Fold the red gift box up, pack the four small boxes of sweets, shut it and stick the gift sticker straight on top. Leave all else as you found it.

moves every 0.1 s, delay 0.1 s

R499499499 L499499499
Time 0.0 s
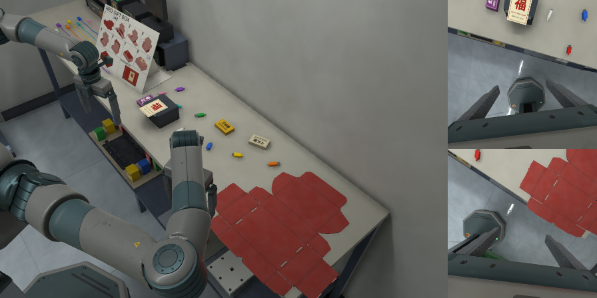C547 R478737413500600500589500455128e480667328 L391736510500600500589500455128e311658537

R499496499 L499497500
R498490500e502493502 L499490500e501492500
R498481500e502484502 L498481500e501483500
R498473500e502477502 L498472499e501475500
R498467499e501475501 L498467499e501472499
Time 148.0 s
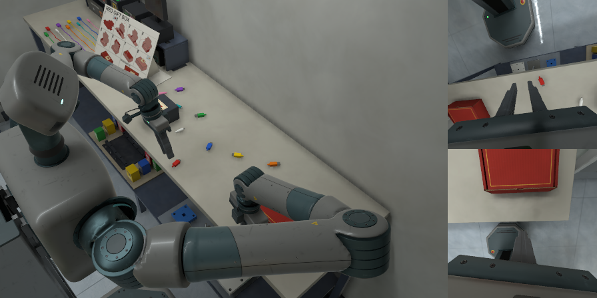C547 R517756400500600500550500413000e561651336 L451755484521597488445522580030e363685534

B501537499
B501526499
B500514500
hold
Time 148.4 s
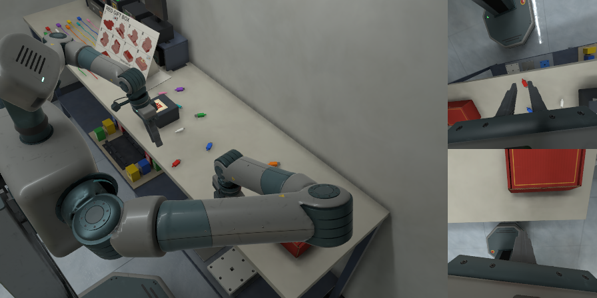C547 R506756413500600500550500413000e549651349 L440755498521597488445522581030e353685548

hold
hold
hold
hold
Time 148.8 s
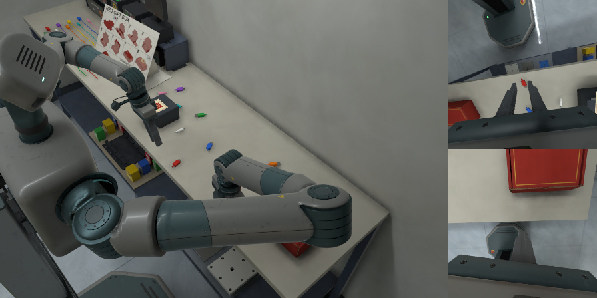C547 R507756412500600500549500413000e549651349 L440754497521597488445522581030e352685548

hold
hold
hold
hold
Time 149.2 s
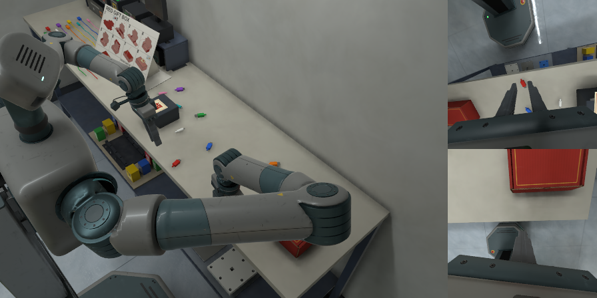C547 R506756413500600500550500413000e549651350 L439755498521597488445522580030e352685548

L496498511498500499500
L491498525495499499500
L485497544491499498500
L480496556489499497500
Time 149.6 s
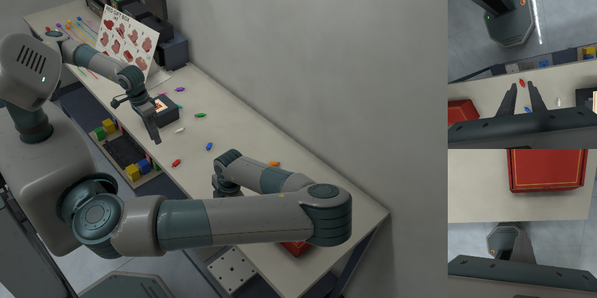C547 R506756413500600500550500413000e549651350 L439754501521597486445524580030e348684548

L477496565488498496500
L477495569487498495500
L477495570487498495500
L478495570487498495500
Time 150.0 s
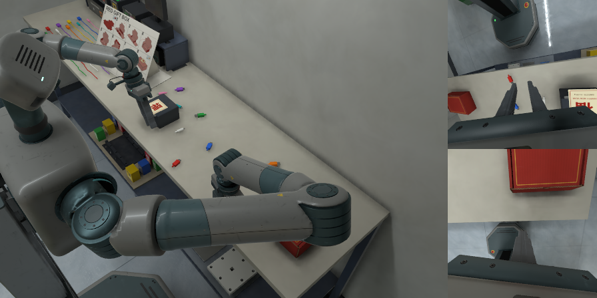C547 R506756413500600500550500413000e549651350 L430753525526592470445539573030e327679543

L477496569487498496500
L476497566487498495500
L472503559485494490500
L467509550483490484500
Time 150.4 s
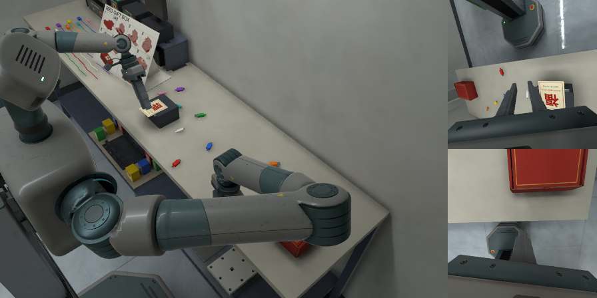C547 R506756413500600500550500413000e549651350 L423752547531585458445552565030e325679542

L463517538482484479500
L462520529482482477500
L467519522485482479500
L475515516489486483500e494511495
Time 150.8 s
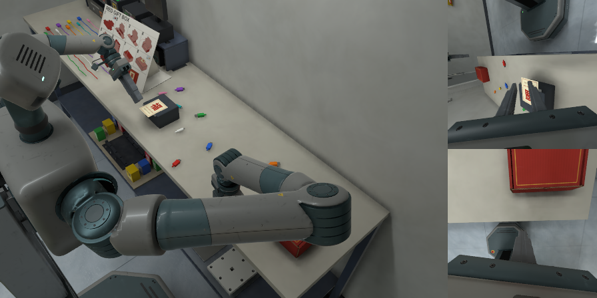C547 R506756413500600500550500413000e549651350 L410758563559562448453579540030e318683538

L486508509494491490500
hold
hold
hold
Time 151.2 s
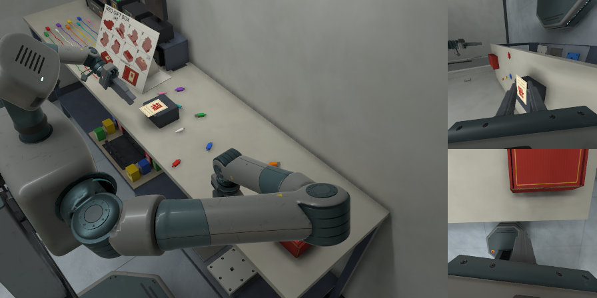C547 R506756413500600500550500413000e549652349 L405762566571550450459587529030e317685537

hold
hold
hold
R514499496501501500500 L502505497496500494500
R530499494501502501500 L505511495492500488500
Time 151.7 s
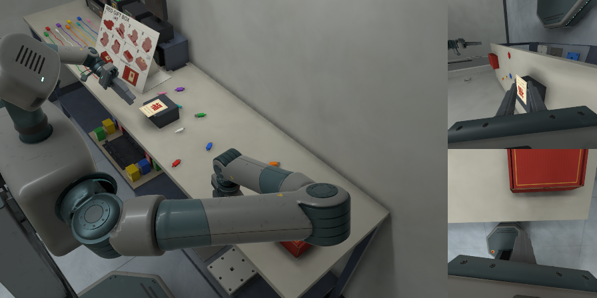C547 R506756413500600500550500413000e549652350 L405762566571550450459586529030e317685537

R551498490501503501500e498511456 L509517492489499483500
R565498488502503502500 L514517489488499482500
R575498485502504502500 L518513486491499487500
R579498485502504502500 L521507483495500493500
